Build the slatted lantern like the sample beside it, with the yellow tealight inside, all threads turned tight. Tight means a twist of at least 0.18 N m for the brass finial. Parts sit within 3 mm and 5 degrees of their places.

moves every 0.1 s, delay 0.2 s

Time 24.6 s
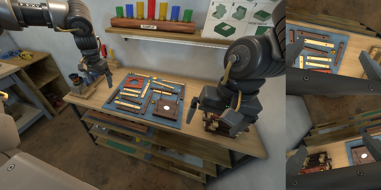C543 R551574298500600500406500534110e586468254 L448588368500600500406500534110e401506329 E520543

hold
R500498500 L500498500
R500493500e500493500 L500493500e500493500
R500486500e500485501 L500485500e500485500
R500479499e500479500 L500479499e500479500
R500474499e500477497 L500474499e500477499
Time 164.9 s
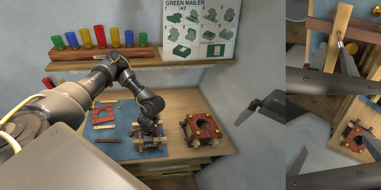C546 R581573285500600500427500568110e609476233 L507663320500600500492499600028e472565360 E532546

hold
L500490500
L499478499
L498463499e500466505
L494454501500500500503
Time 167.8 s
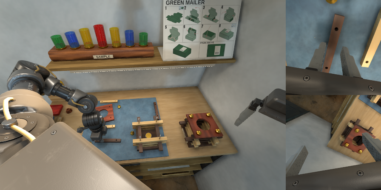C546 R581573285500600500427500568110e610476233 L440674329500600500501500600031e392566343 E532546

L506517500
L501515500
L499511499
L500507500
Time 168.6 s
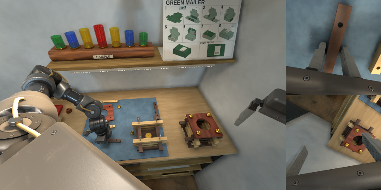C546 R581573285500600500427500568110e609476233 L444684329500600500501500600031e398574346 E532546

hold
L500500500500500500500
hold
hold
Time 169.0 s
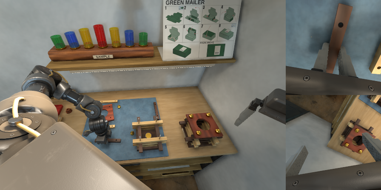C546 R581573285500600500427500568110e609476233 L444684329500600500501500600019e398574346 E532546

hold
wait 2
L500490499
L501480500500501500500
L508474501500507500500
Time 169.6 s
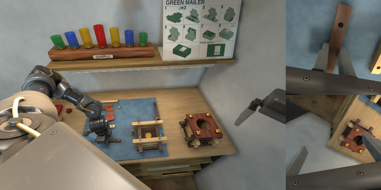C546 R581573285500600500427500568110e609476233 L444684329500600500501500600019e398574346 E532546

L515473501500513500500
L520474502500517500500e517489513
L521478503500518500500
L521480503500519501500
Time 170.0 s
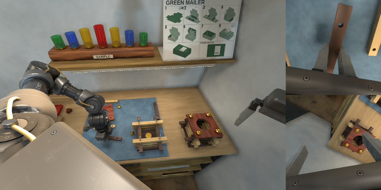C546 R581573285500600500427500568110e610476233 L448673329500600501514499599019e399569347 E532546

L522480502500519501500
L522480502500519500500
L522480502500519500500
L521481502500519500500
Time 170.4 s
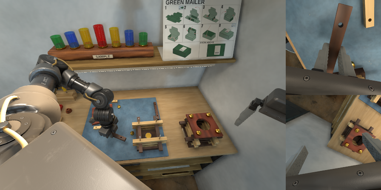C546 R581573285500600500427500568110e609476232 L457664330500600500540500592019e407565353 E532546

L521481502500519500500
L522480502500519500500
L521480502500519501500e526484511
L522481502500519500500e526483509
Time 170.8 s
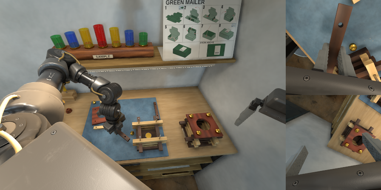C546 R581573285500600500427500568110e609476232 L466656331500600500564499577019e417561358 E532546

L522482502500519500500
L523484502500519500500
L523486503500519500500
L524489503500519500500
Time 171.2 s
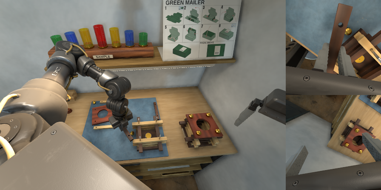C546 R581573285500600500427500568110e609476233 L475648332500600501583500556019e427555361 E532546

L525491503500518500500
L527495503500518500500
L528497503500519500500
L525499502500517500500e527493502
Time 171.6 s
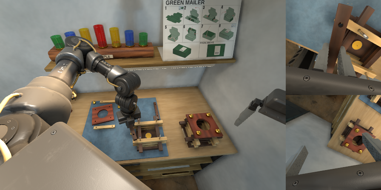C546 R581573285500600500427500568110e609476233 L486644334500600500595500531019e438551363 E532546

L521500502500513500500e523487501
L512500501500508500500e515491500
Le505496500
hold
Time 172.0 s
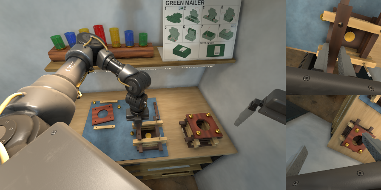C546 R581573285500600500427500568110e609476233 L495644335500600500600500509019e449549364 E532546

hold
hold
hold
L501500500
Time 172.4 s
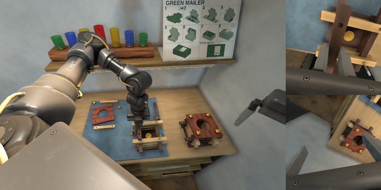C546 R581573285500600500427500568110e610476233 L496644335500600500600500508019e451548364 E532546

L501502499
L502504498
L501505498
L500505499
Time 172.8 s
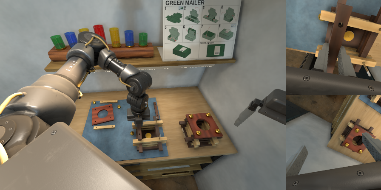C546 R581573285500600500427500568110e609476233 L496644334500600500600500508019e450548364 E532546

L500505500
L500505500
L500505500
L500505500
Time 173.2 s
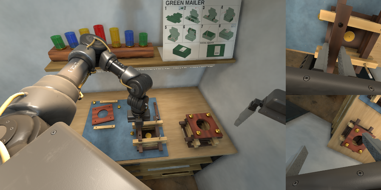C546 R581573285500600500427500568110e609476233 L496647334500600500600500508019e451550364 E532546

L500505500
L500505499
L500505499
L500505500
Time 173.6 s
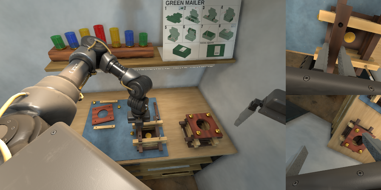C546 R581573285500600500427500568110e609476233 L496649334500600500600500508019e451552364 E532546

hold
hold
hold
L500505500
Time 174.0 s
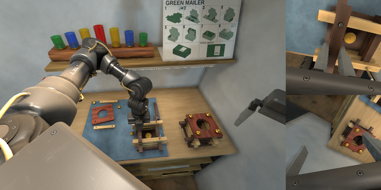C546 R581573285500600500427500568110e609476233 L496651334500600500600500508019e452553364 E532546

L500510500
L500516500
L500518500
L500515500
L500510500500500499510
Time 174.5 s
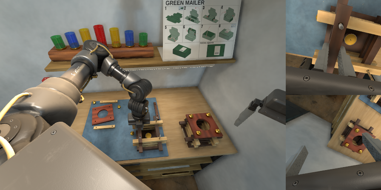C546 R581573285500600500427500568110e609476233 L496654334500600500600500508019e452556364 E532546

L500505500500500499509
hold
hold
hold
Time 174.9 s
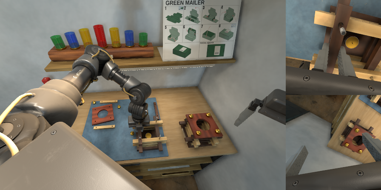C546 R581573285500600500427500568110e609476233 L496659334500600500600500508019e451560363 E532546

hold
L500489499
L501477500e502481501
L504465507501500500503e501469502
L508461515501500500500
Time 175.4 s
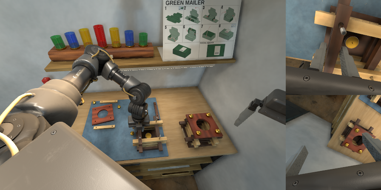C546 R581573285500600500427500568110e609476233 L496658334501600500600499508028e451559363 E532546

L516474530503500498500
L523495544504500497500
L525513549505500497500
L525522549505500497500e509512500
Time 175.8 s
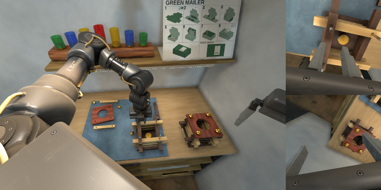C546 R581573285500600500427500568110e609476233 L500644341502600503600498508031e451548364 E532546

L525526548506500496500e512515499
L524528546506500496500e513517499
L524529544506500496500
L523529544506500496500
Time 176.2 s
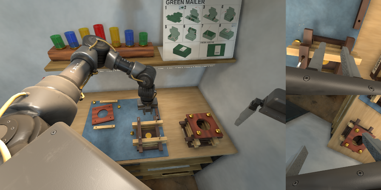C546 R581573285500600500427500568110e609476232 L509650358506600508599494508031e454552363 E532546

L524529545506500496500
L523529544506500496500
L518523534505500497500
L512516523504500498500
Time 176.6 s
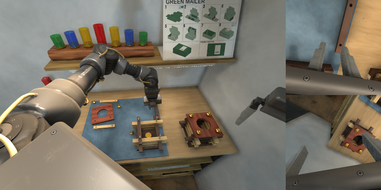C546 R581572285500600500427500568110e609475232 L520662380511598517599487507031e462560363 E532546

L506508511
L502503504
hold
hold
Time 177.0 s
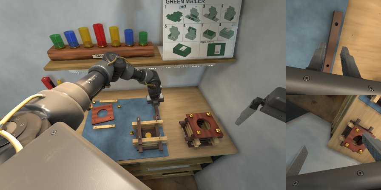C546 R581572285500600500427500568110e609475232 L526670391514597521599484507031e468567360 E532546

L500500500
L501503499498500501500
L502509496495500503500
L503516493492500505500
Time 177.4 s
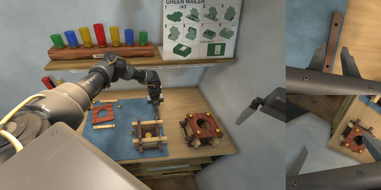C546 R581572285500600500427500568110e609475232 L526670391514597522598484506031e468567360 E532546

L504521492490500507500
L503522493490500508500
L502519497492500506500
L501514500494500504500
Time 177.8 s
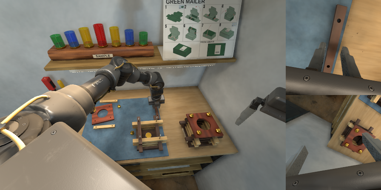C546 R581572285500600500427500568110e609475232 L527676389508599511599491508031e477572357 E532546

L500510500495500503500
L500505500
hold
hold
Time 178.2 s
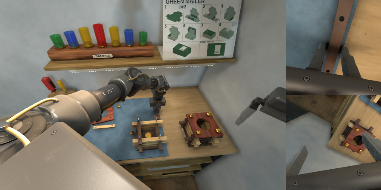C546 R581572285500600500427500568110e609475232 L527682388501600501600499508031e490579349 E532546

L500500500500500500480
hold
hold
L500500500
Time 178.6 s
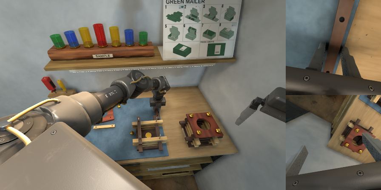C546 R581572285500600500427500568110e609475232 L528683388501600500600499508030e492580348 E532546

hold
hold
L499491498
L499481495502500499500
L500471491505499497500
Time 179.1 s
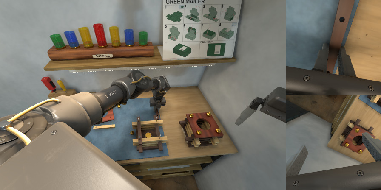C546 R581572285500600500427500568110e609475232 L528683388500600500600500508019e492580348 E532546

L502465486508500495500e455475525
L502456484507500495500
L501450482504500497500
L500447480500500499500
